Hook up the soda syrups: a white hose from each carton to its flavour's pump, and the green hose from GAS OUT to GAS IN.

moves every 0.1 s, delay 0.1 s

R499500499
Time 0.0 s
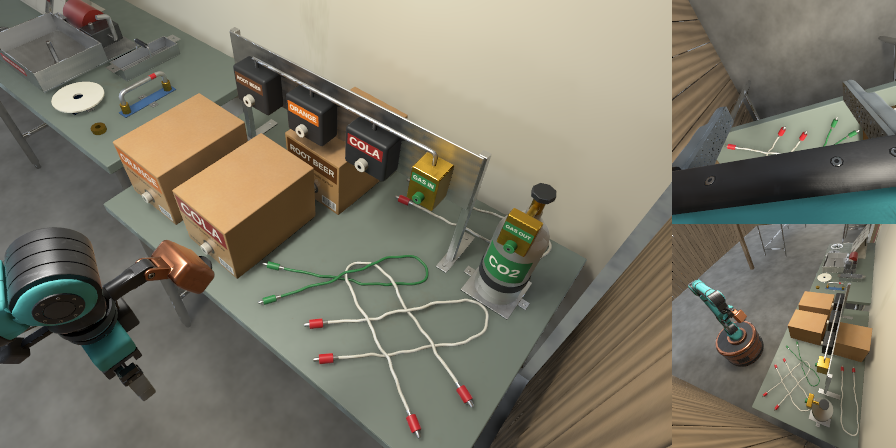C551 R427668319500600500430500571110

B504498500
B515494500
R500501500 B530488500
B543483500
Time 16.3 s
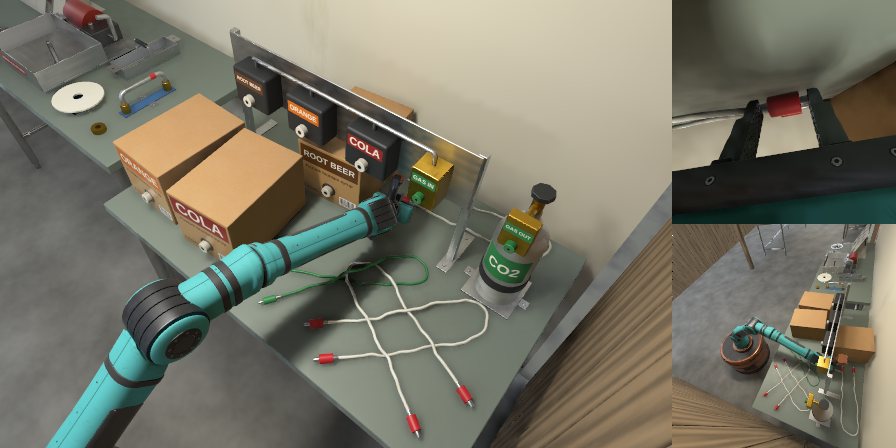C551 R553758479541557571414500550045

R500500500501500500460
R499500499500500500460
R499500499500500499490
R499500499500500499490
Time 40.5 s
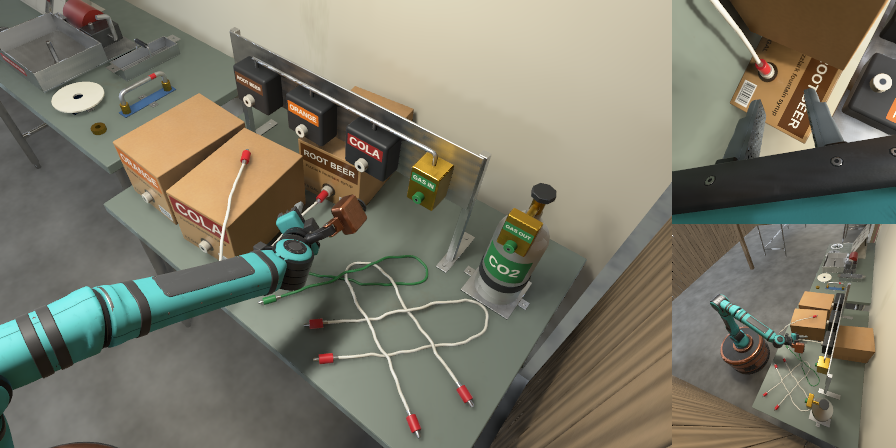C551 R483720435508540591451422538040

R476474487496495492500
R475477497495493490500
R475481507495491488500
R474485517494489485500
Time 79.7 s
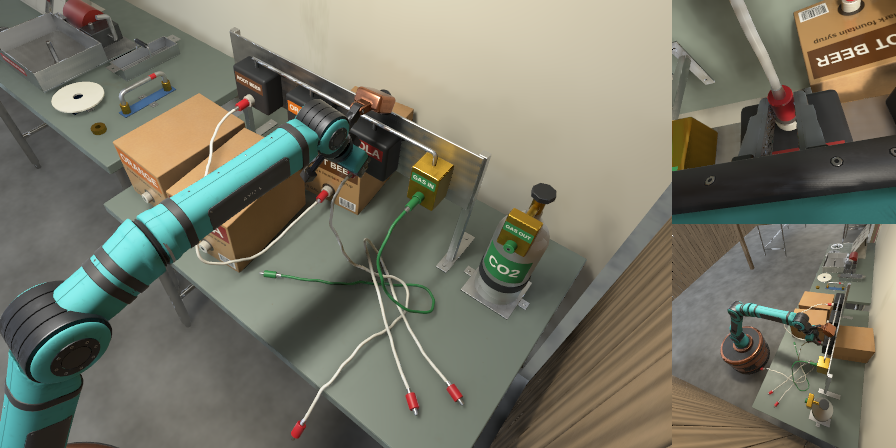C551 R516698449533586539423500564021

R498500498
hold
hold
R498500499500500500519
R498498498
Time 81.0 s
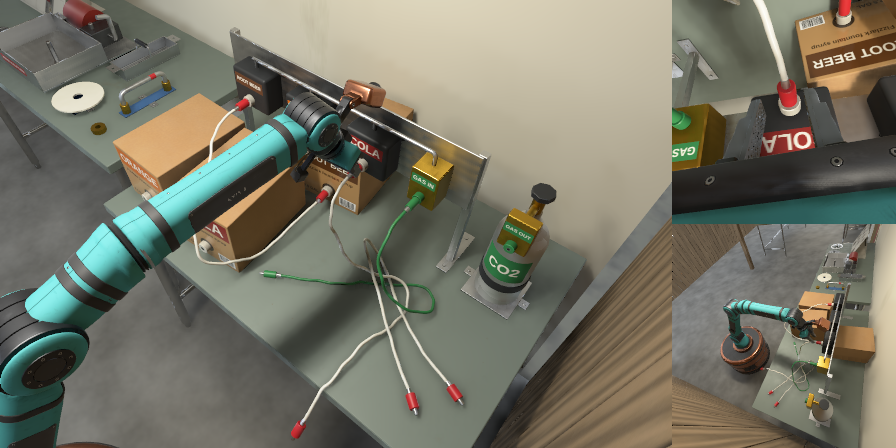C551 R509689439529587539417503555040

R481516462491479500500
R481517461491478501500
R481517461490478501500
R480517461490478500500
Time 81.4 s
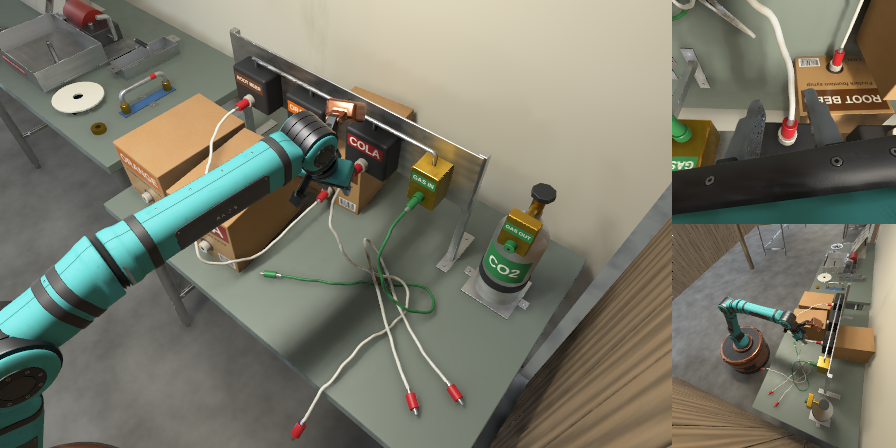C551 R503695427520591536406508532040

R481518460490479500500
R481517460490479500500
R481517460490478501500
R481517461490478500500
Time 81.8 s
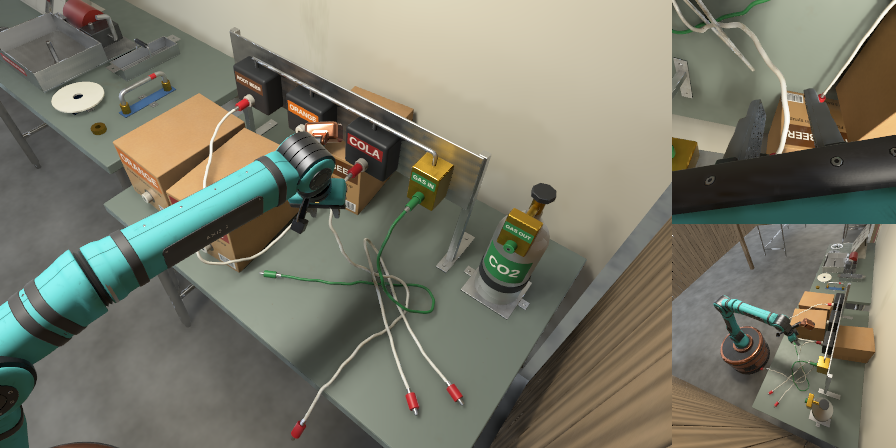C551 R497700414513595529401511507040

R482518461490478500500
R483519461490478500500
R484519461490478501500
R484520462491478501500
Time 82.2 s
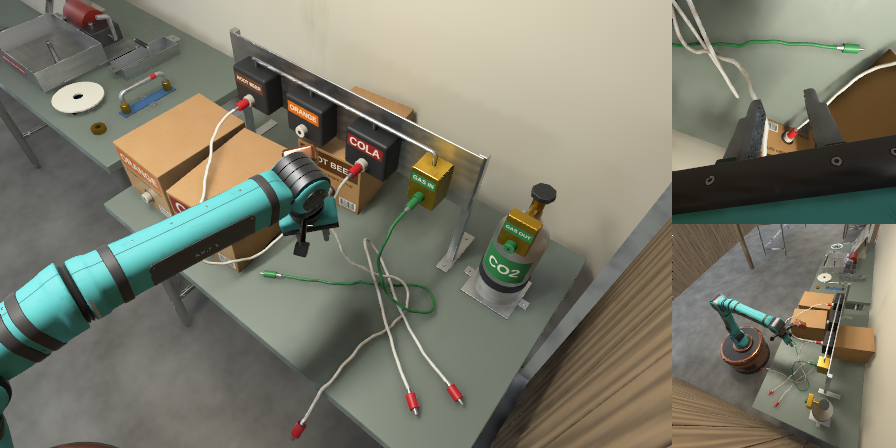C551 R491706401506598521403511480040

R485521463491479501500
R486522463491479500500
R488524464491478501500
R489524464491478501500
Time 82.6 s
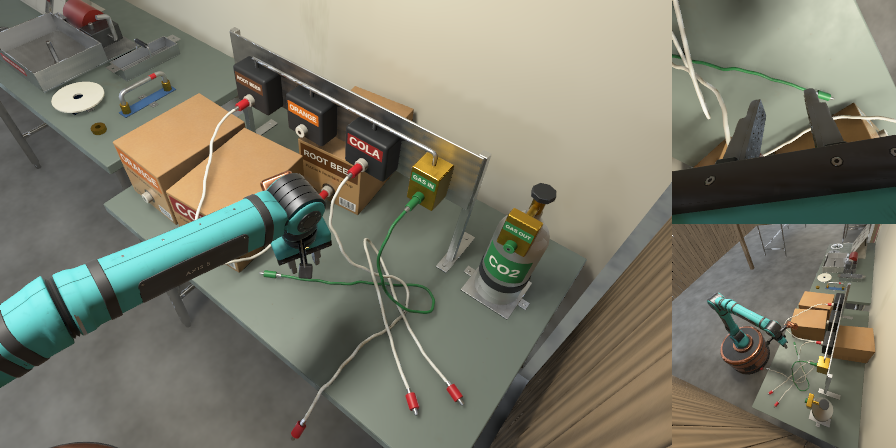C551 R486713389502599512411507455040

R490525465491478501500
R490526466491478501500
R491528467491478501500
R492528467492478501500
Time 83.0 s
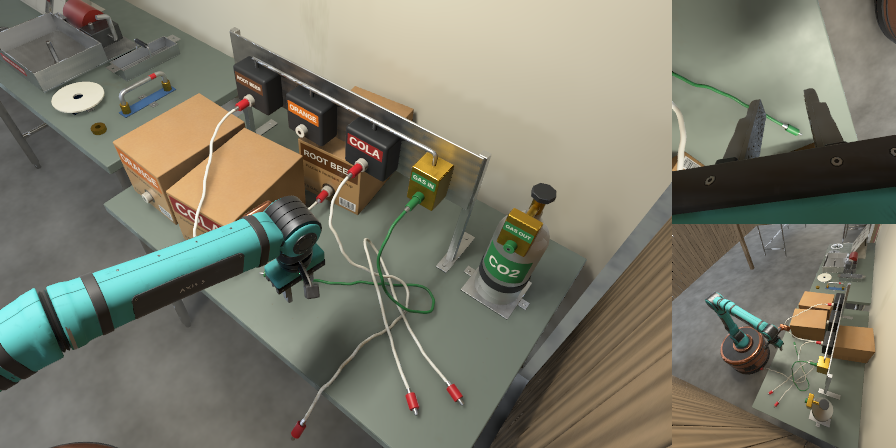C551 R483722378499600502425501433040

R494529467492478501500
R494529467492478501500
R494529467491478501500
R494529468491478501500
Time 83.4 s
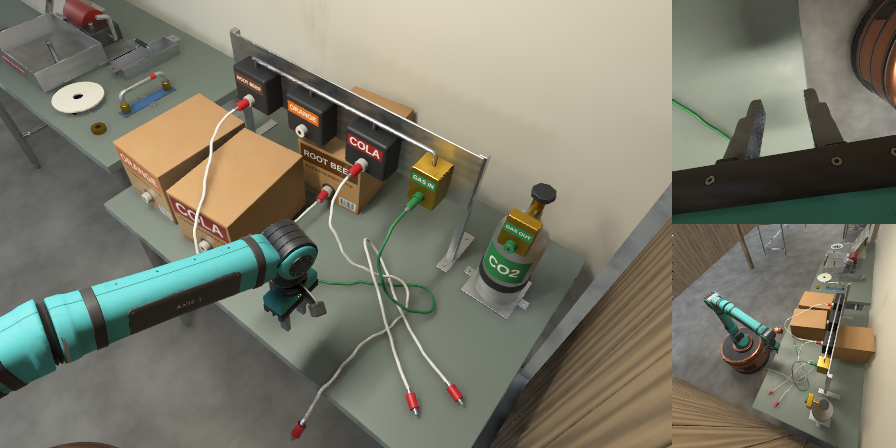C551 R481731367499600492445493417040

R494529468492478502500
R494529468492478502500
R494529467492478502500
R494529468492477501500
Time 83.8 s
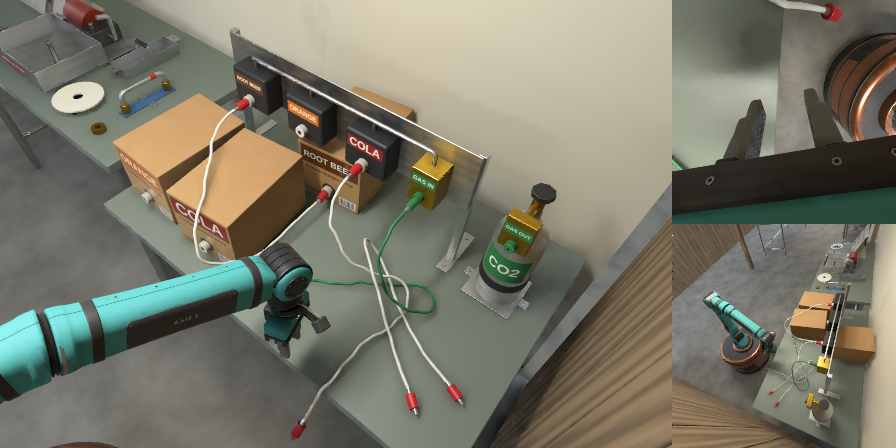C551 R479741356500599483468484406040

R495529468492477501500
R495529468492478501500
R495529468492478501500
R495529469492478501500
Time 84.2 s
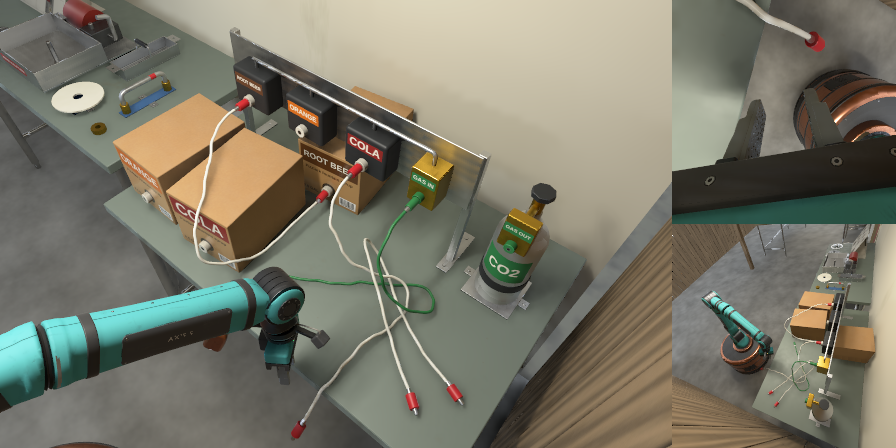C551 R478751345505597475494475403040

R495529469492478501500
R495529469492478501500
R495527470492479501500
R495525472492481501500
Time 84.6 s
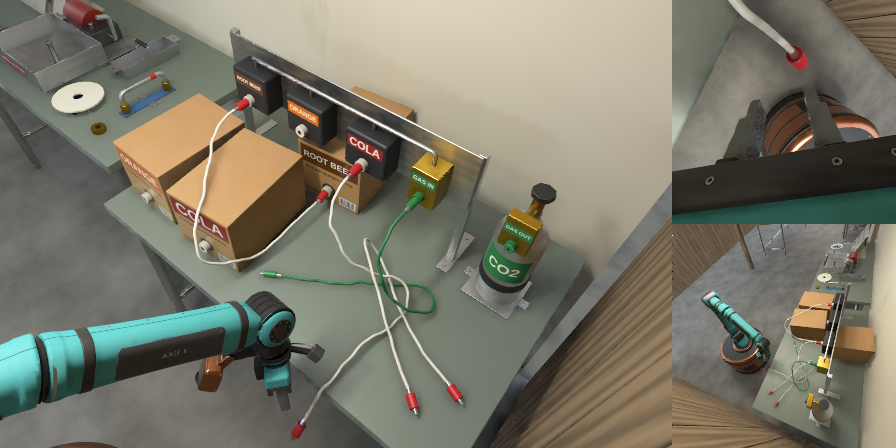C551 R477760335511594469519467408040

R496520478494484500500
R497515484496488500500
R498509491
hold
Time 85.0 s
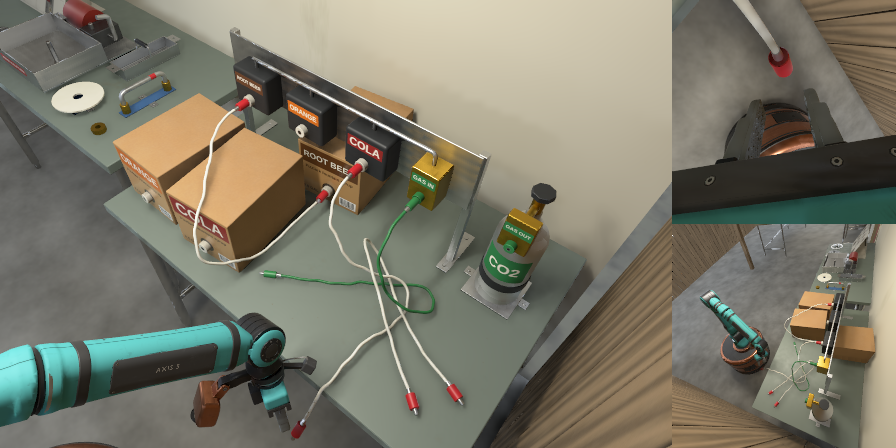C551 R476767328516592465536461415040

hold
R500500499499500500500
hold
hold
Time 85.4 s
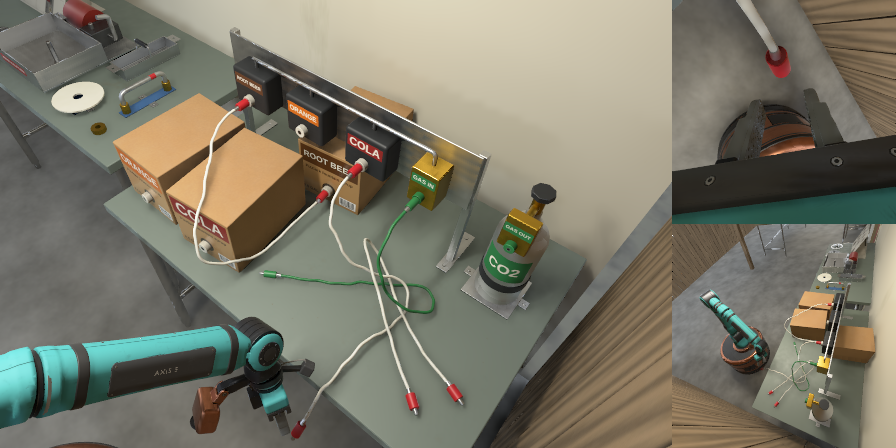C551 R476767327517592464537461416040

R499501500
hold
hold
R499501500
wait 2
R506508499500501501500
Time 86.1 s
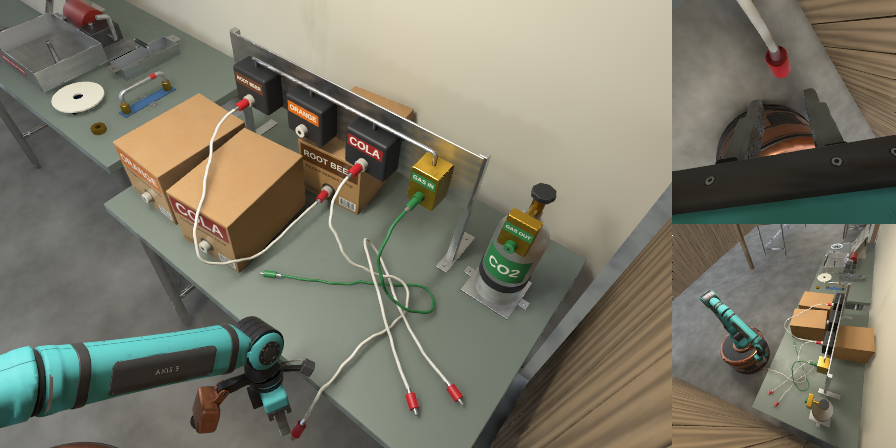C551 R476768327517592464537460416040

R512515498500502502500
R517520497
R518519497499501502500
R516516498
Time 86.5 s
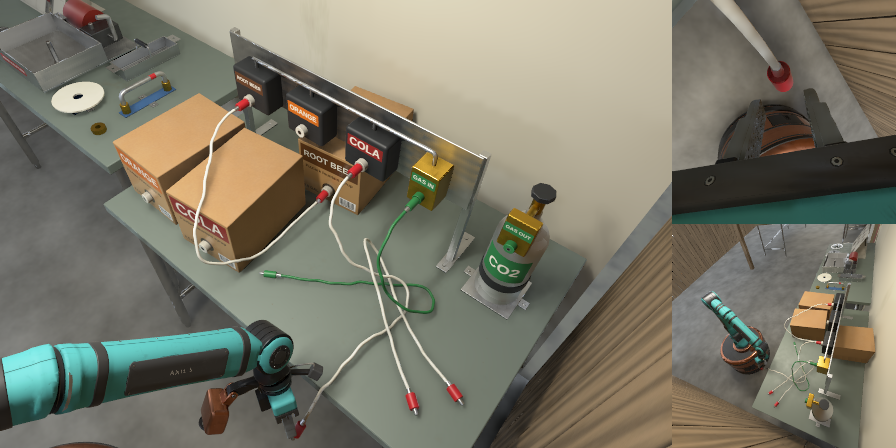C551 R480773327514592464536461415040

R514513499
R509509500
hold
hold
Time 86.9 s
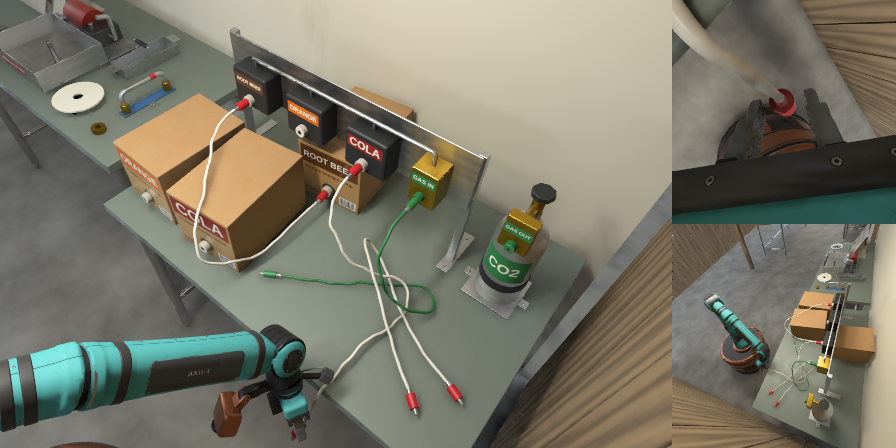C551 R484776327513592463537461416040

R499500500500501500460
hold
hold
hold
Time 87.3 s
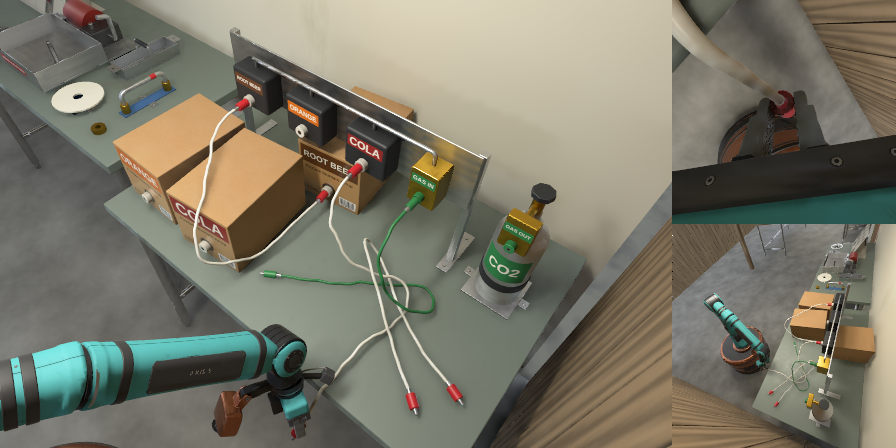C551 R484776327513592463536461415021

hold
R500501499
hold
hold
hold
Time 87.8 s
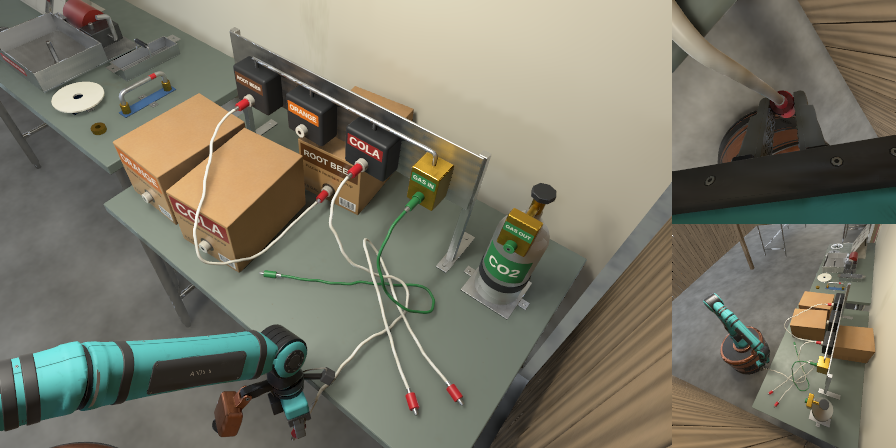C551 R484776327513592463536461415021

R499500500
hold
hold
R499499500
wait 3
R492495504503503499500
R483489508505508499500
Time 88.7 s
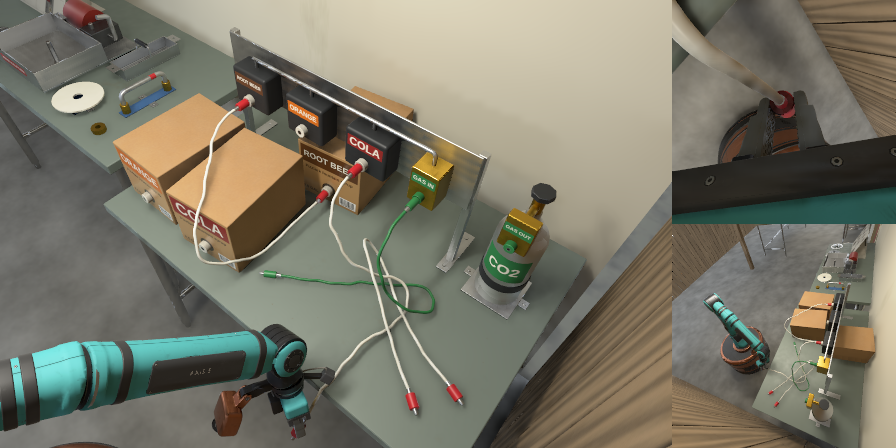C551 R484776327513592463536461415021

R471482514509513498500
R464477518510517498500
R460474521512519498500
R458472522513520499500
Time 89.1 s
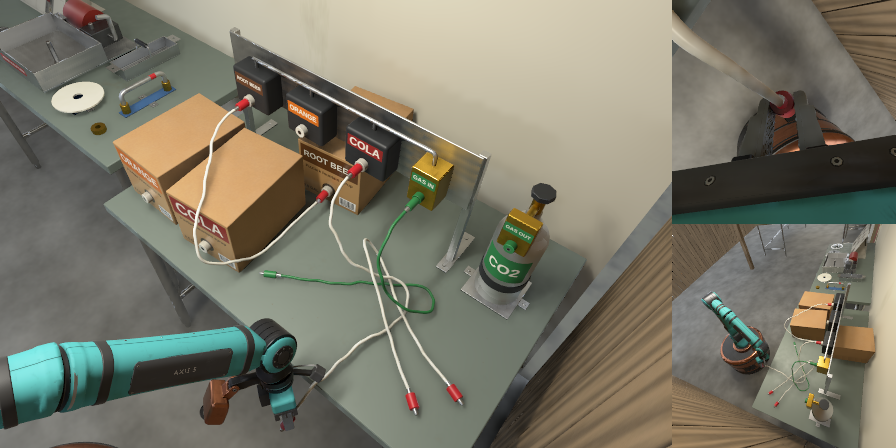C551 R475770331510595469522468408021

R458472523513521499500
R457472523513521499500
R458472523513521498500
R457472523513521498500
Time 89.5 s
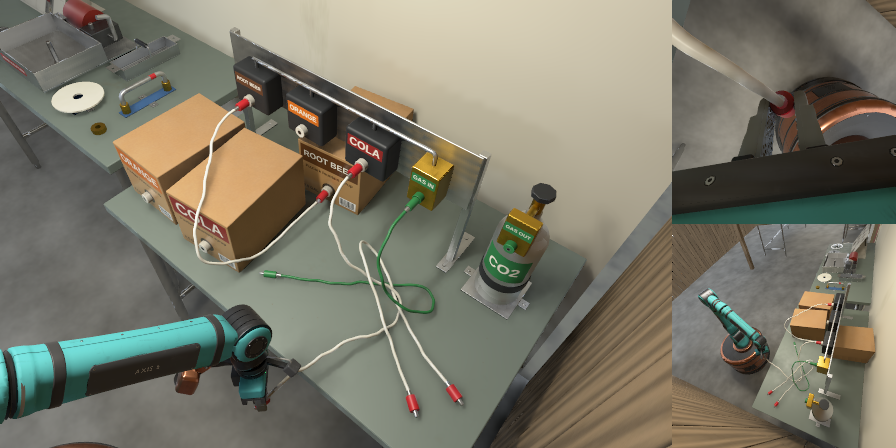C551 R461761339506598481498481402021

R458472522513520498500
R458471523514520498500
R458471523514520498500
R458471523514521498500
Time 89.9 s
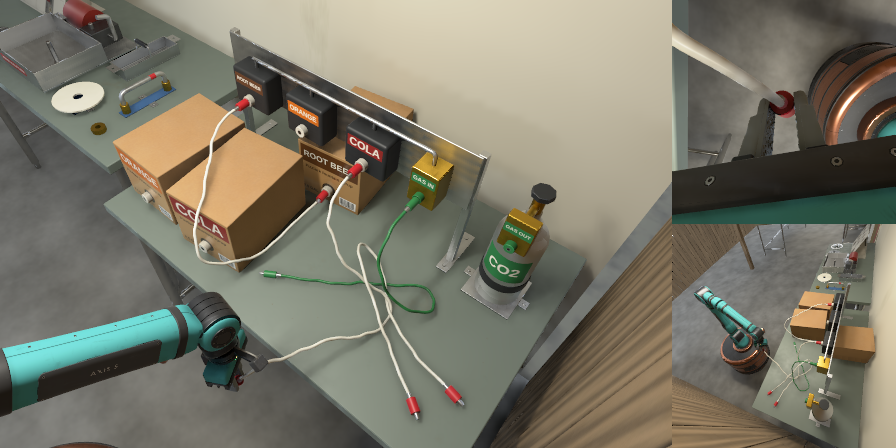C551 R448751347506600494474496403021

R459471522513521499500
R459472522513521499500
R461473523513521499500
R462475524514521499500
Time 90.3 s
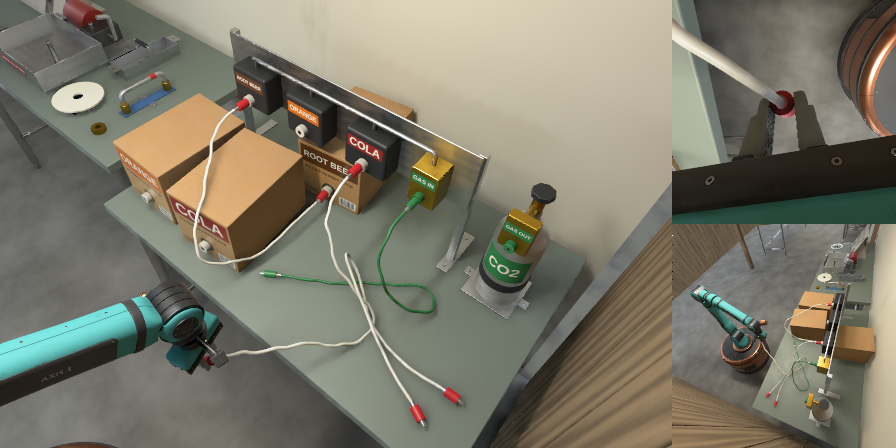C551 R434742354508599507452510413021

R466479525514520499500
R468482525514520499500
R472487526514520500500
R474490527514520500500
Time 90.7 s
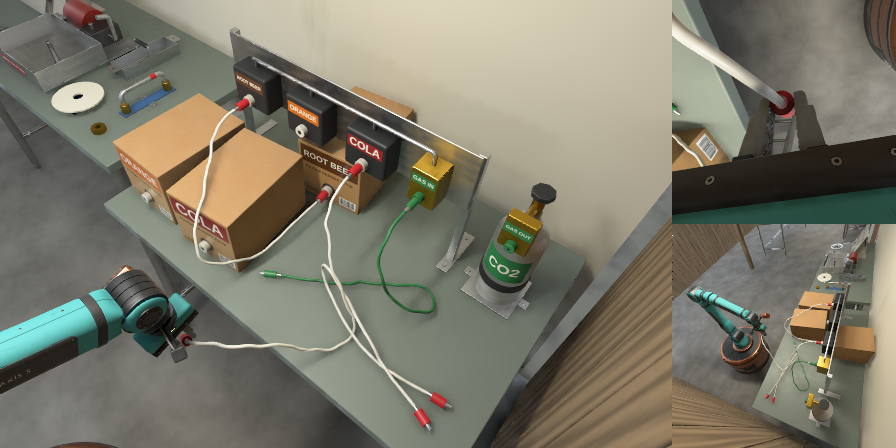C551 R423735363512597519433522429021

R478494528514520501500
R481497529515520501500
R485502530515520502500
R487505531515519502500
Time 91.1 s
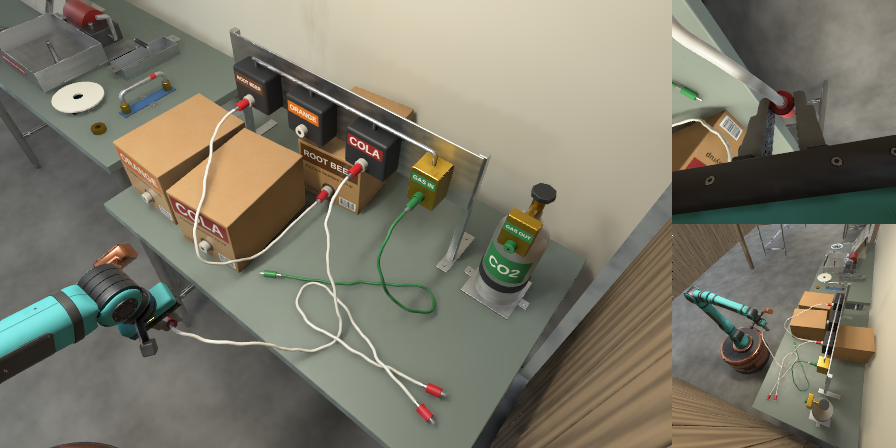C551 R416733372517594531419531451021

R490510532515519503500
R493513533515519503500
R495515533516519503500
R497517533516519503500
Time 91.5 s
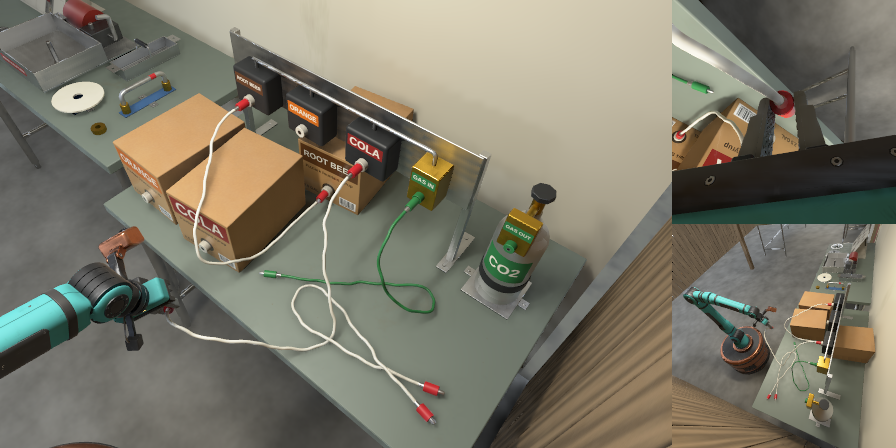C551 R413736383522588541409534475021

R497517533516519503500
R497517533515519503500
R497517533515519503500
R497517533515519503500
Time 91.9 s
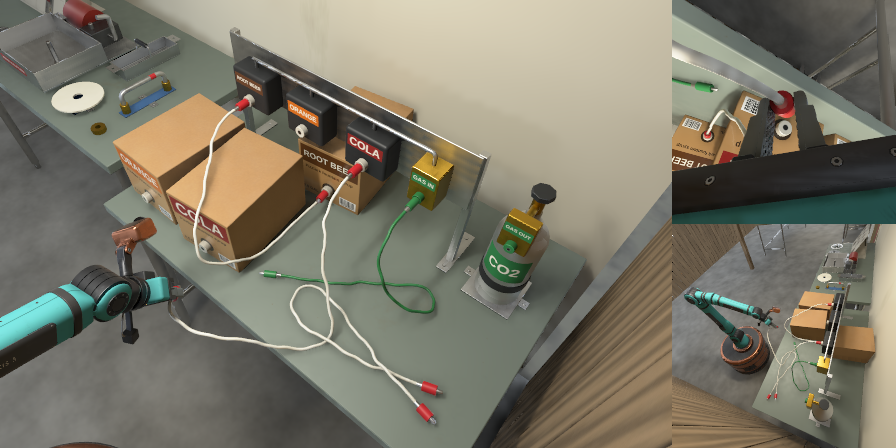C551 R412741393529581550405532502021

R498516531515518503500
R498515529514517503500
R498514526513515502500
R497513524512514502500
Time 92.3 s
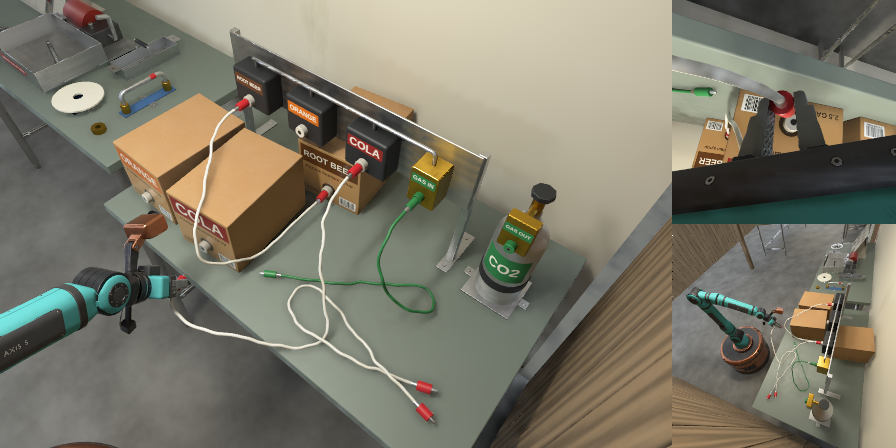C551 R411746404537574556407526526021

R497512522511513502500
R498511521511513503500
R498511521510513503500
R498511520510512502500
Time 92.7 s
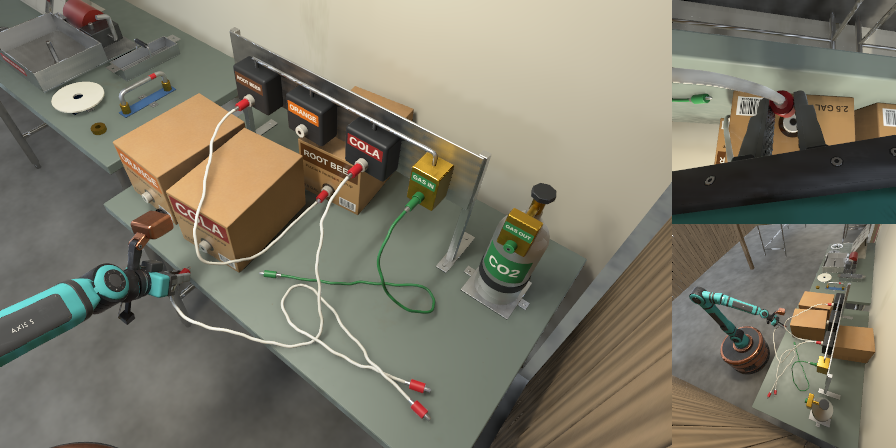C551 R411750411544568559412520543021

R498510517509511502500
R498507513507508501500
R499504508505506501500
hold
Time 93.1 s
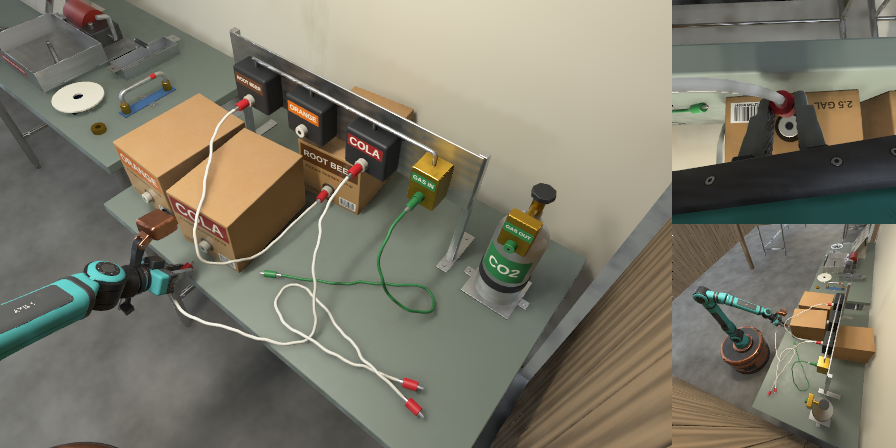C551 R410753417549563560417513554021

hold
R500500499500500500500
hold
hold
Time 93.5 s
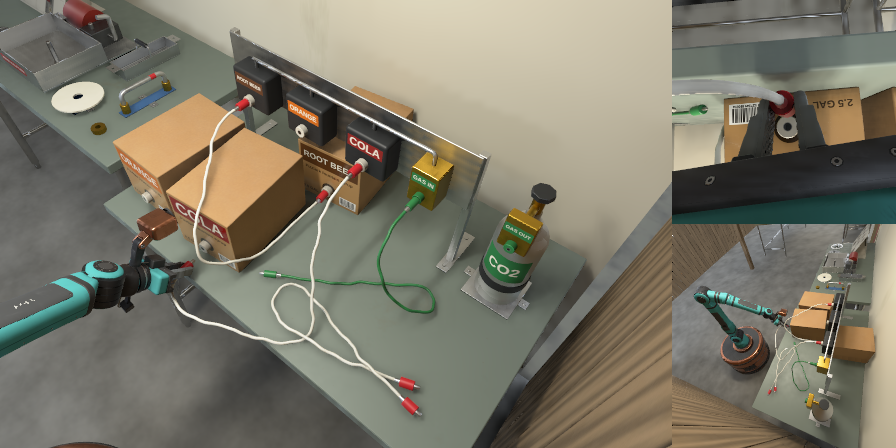C551 R410753418550563560418512556021

hold
hold
hold
hold
R500501499
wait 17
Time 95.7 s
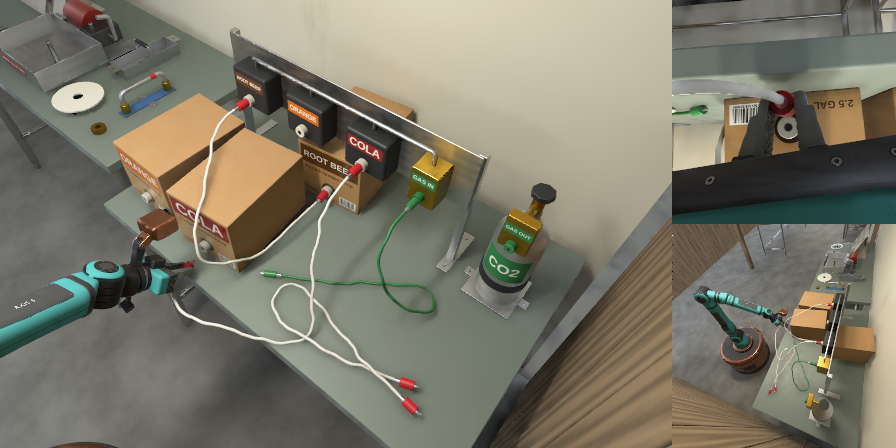C551 R410754418550563560418512556021

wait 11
R503494501
R506489504
R508485507499501501500
R508487508
R507492508
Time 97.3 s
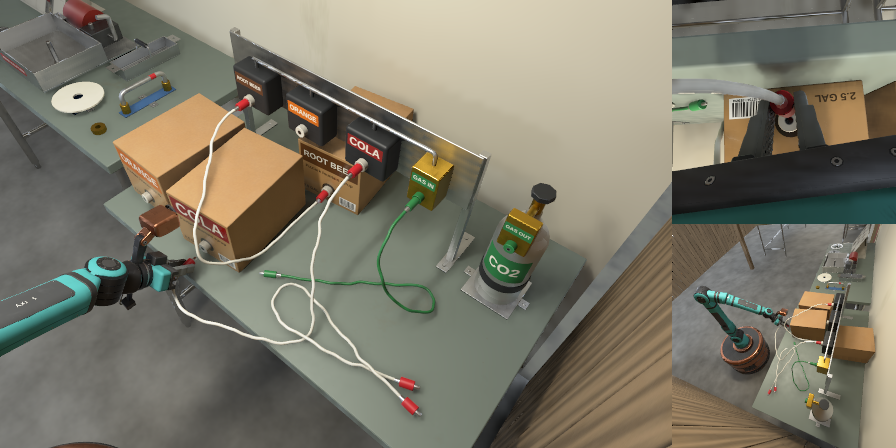C551 R412750419550563559418512556021

R507496508
R506499507
R505500507
R505500506
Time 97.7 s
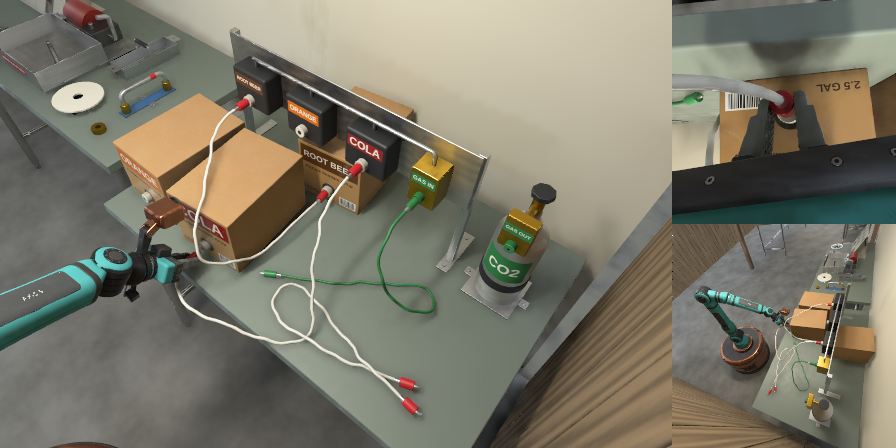C551 R414749422550564559418512556021

R505500507
R505500506
R505500507
R505500507
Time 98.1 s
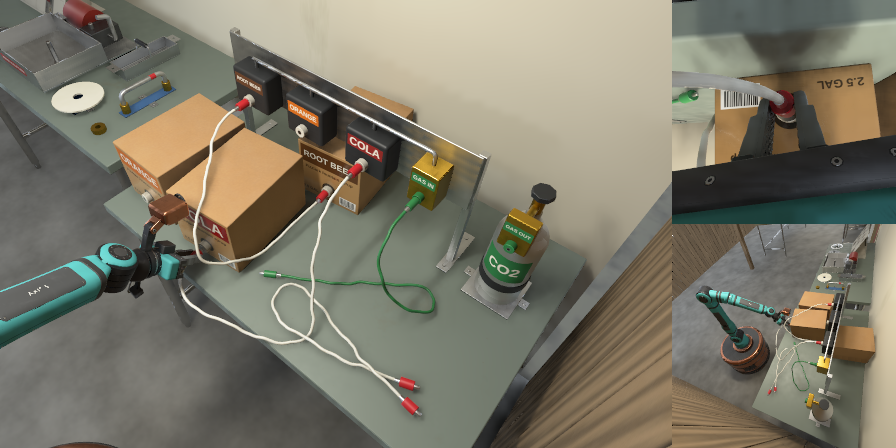C551 R416748424550564559418512556021

R506500508
R505500508
R505501507
R504500505501500499500
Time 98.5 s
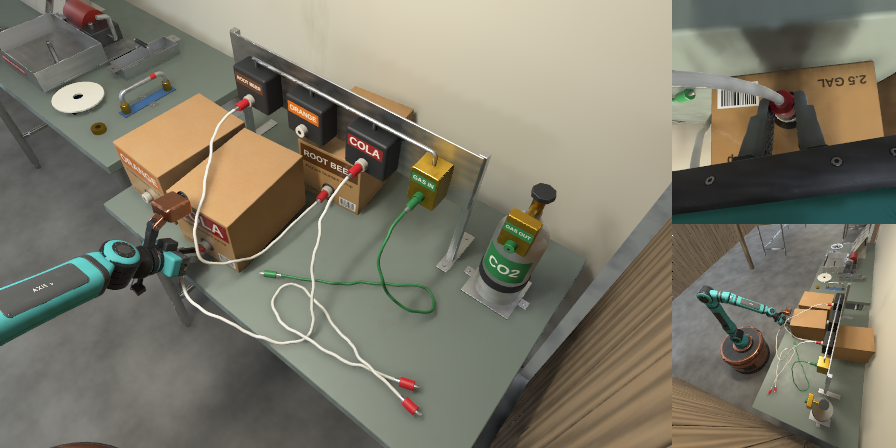C551 R417748426550564558418512556021

R503500504
hold
hold
R501500501
R499500498
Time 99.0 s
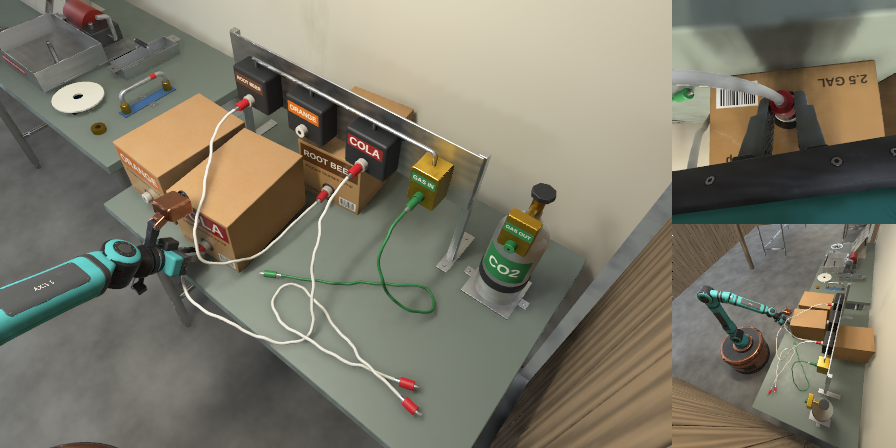C551 R417749426550564558418512556021

R498500497
hold
hold
R499500498500500500519
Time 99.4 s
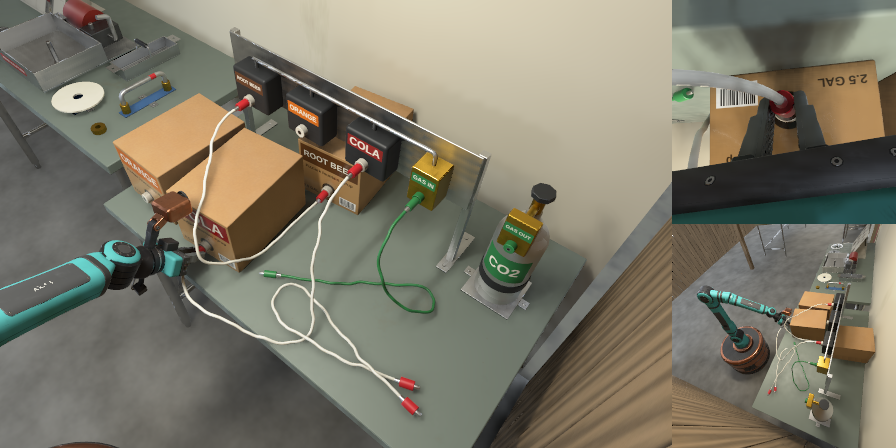C551 R417749426550563559418512556021

R499498498
R495489494
R490479489
R488471482500502500500
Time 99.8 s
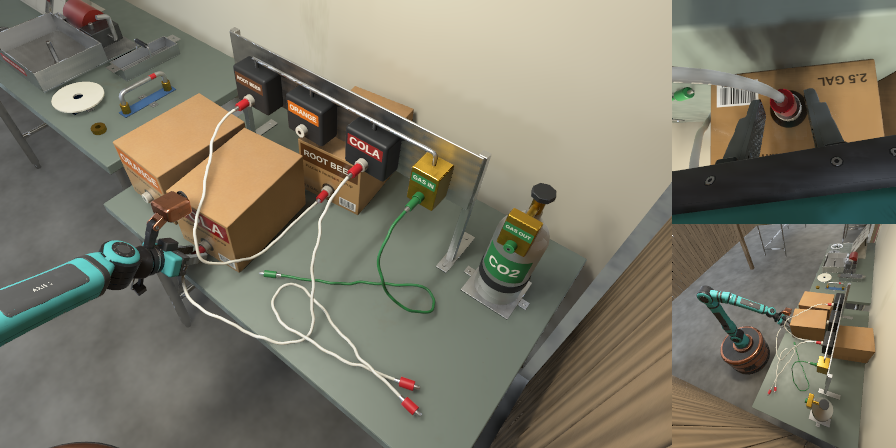C551 R416747425550564559418512556040

R489470474501505500500
R494475461501510501500
R499481448501515501500
R508487440501519501500
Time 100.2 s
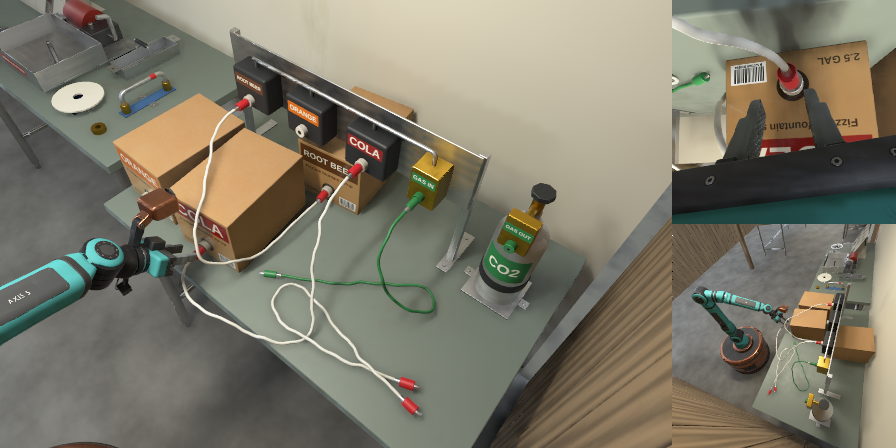C551 R413737416553563556422511561040

R518493439501522500500
R533498446501523500500
R546502453501524500500
R558504461501524500500
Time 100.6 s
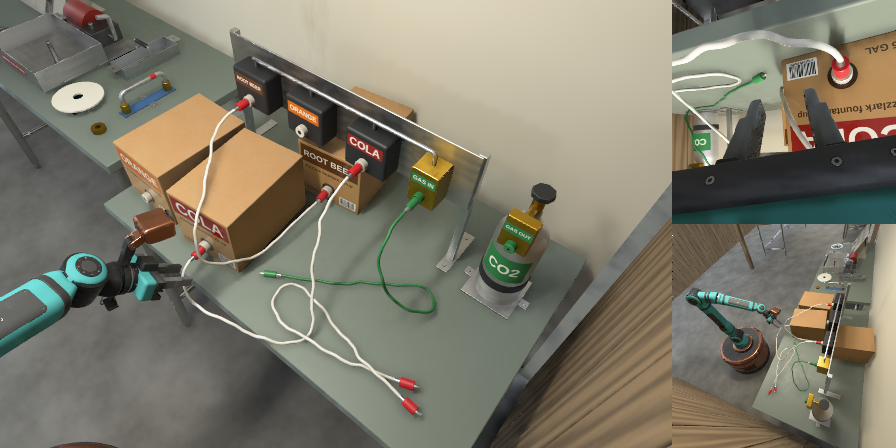C551 R420735397565563543439509578040

R564506465501523500500
R567507468502523500500
R568508468502523500500
R568508468501524500500
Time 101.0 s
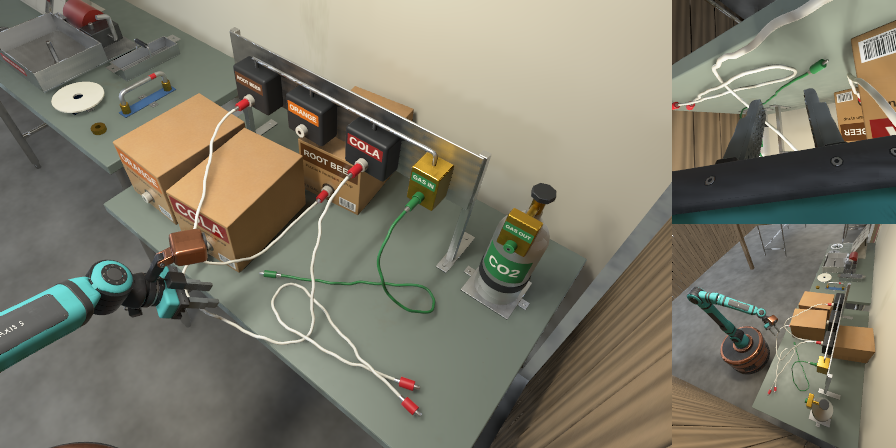C551 R441736386573563526461507592040

R568508467501524500500
R568507468501524500500
R568508468501523500500
R567507468501523500500
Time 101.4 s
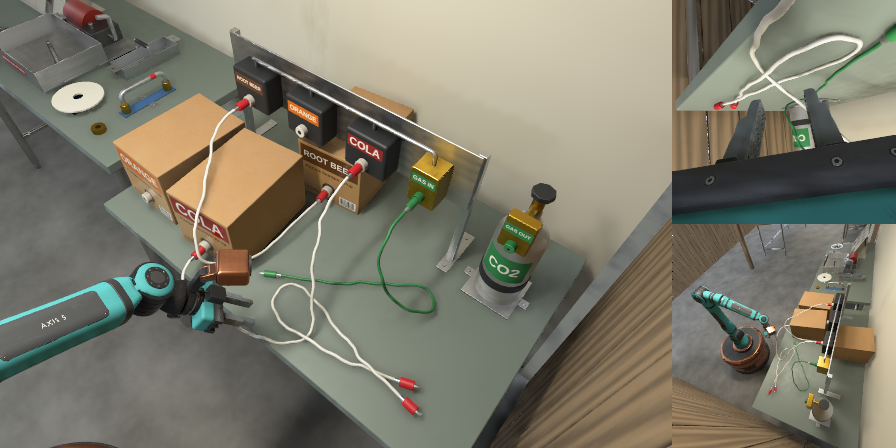C551 R463739375577564507486505599040

R567508468501523500500
R566508467501523500500
R566508468501523500500
R566508468501523500500
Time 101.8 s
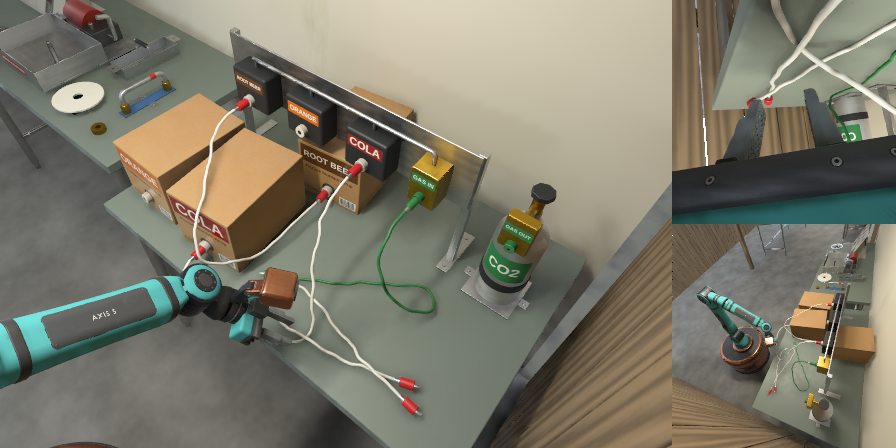C551 R485741365576565489512503599040

R566508468501524500500
R566508468501524500500
R565508468501523500500
R565508468501523500500
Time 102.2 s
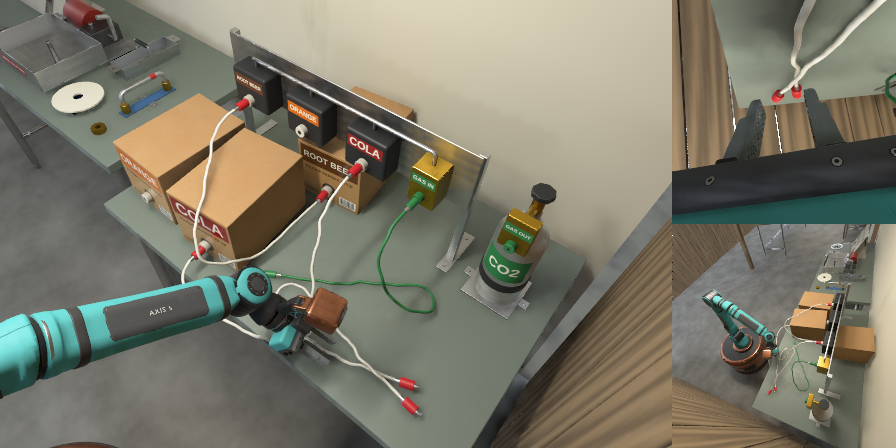C551 R506743354569566471538502593040

R564508469501523500500
R561508470501522500500
R557507473501520500500
R546506477500516499500
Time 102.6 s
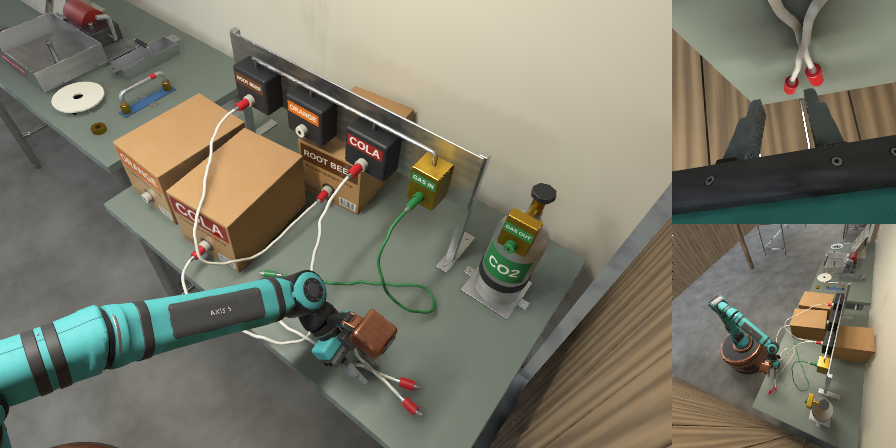C551 R527746344559567455560501580040

R534504483500512499500
R519503490500507499500
hold
hold
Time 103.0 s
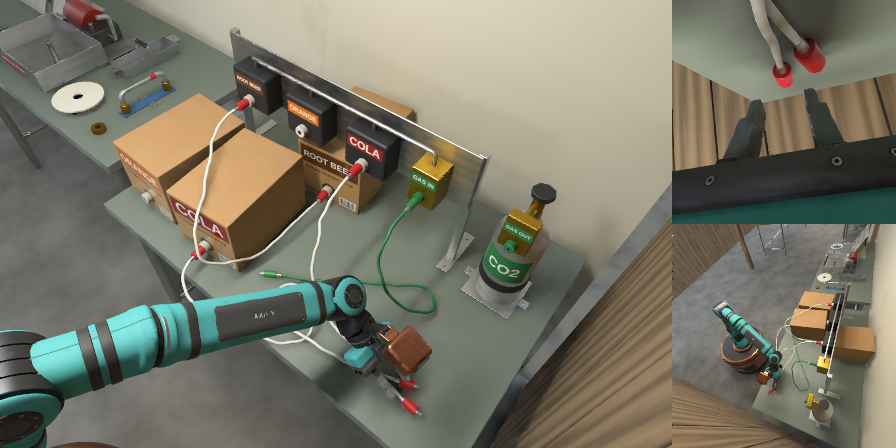C551 R538747339553567448570500571040

hold
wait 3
R499499501
hold
hold
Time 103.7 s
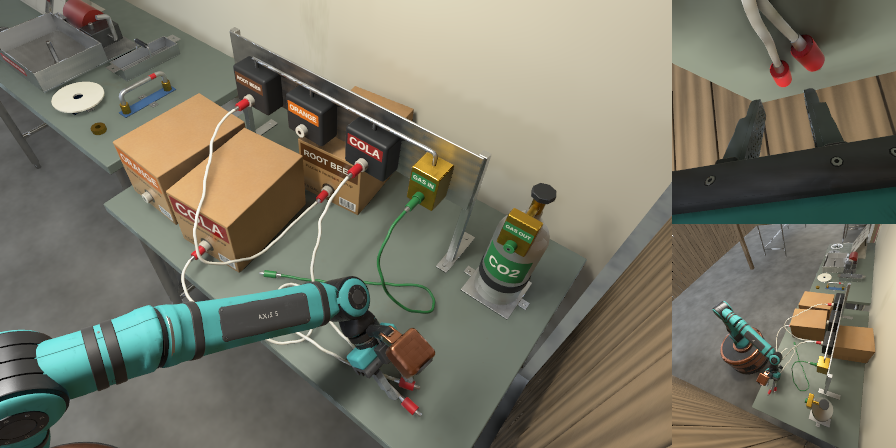C551 R539747339553567448570500571040

hold
R505508494500501500488
R510516488
R513523485
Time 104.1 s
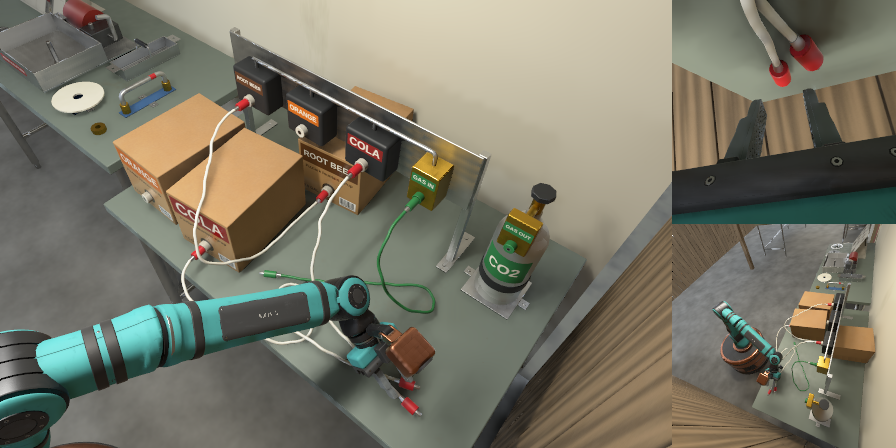C551 R539748338553567448571500571028

R511524487
R508522490500501500500
R506519493
R503513496
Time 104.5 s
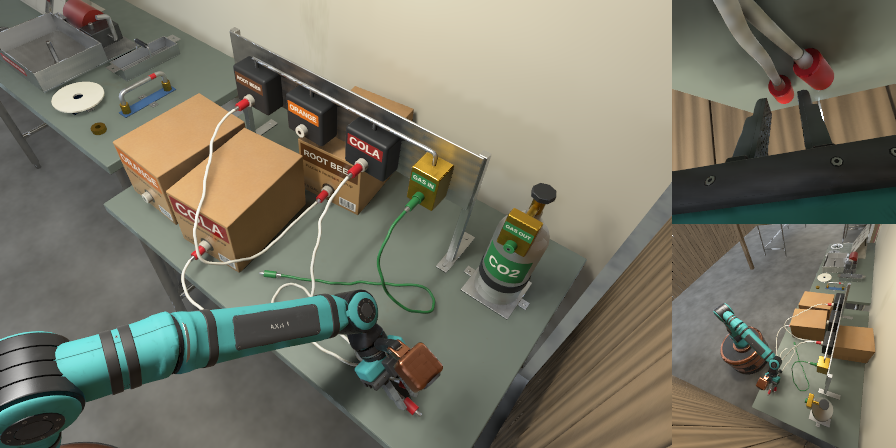C551 R543756334552567447571500570028

hold
hold
R499500500500500500472
hold
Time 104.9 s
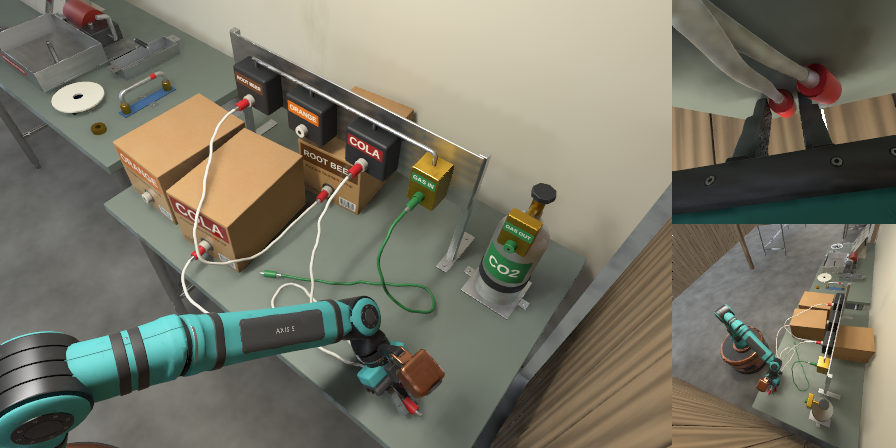C551 R544758334552567447572500570028

hold
hold
hold
hold
R497488502500499500500
